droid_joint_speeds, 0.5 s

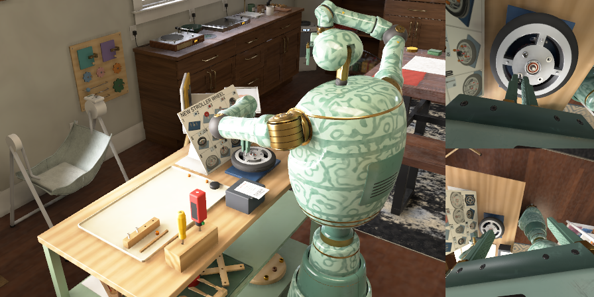R joints 141 54 -108 100 -110 133 -135, 408 -300 449, 0 0 -100, -74 -67 0, 110. L joints 79 11 -88 73 107 -102 21, 512 34 101, 1 1 -100, -96 -29 -1, 10. Torso joints 386. Base. Camera -869 1116 1050, 72 -50 -47, -58 -81 -3

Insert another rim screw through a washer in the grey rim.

[0.00, 0.00, 0.00, 0.00, 0.00, 0.00, 0.00, 0.00, -0.05, -0.01, -0.01, -0.04, -0.06, 0.05, -0.04, 1.00, 0.000, 0.000, 0.000, 0.000]
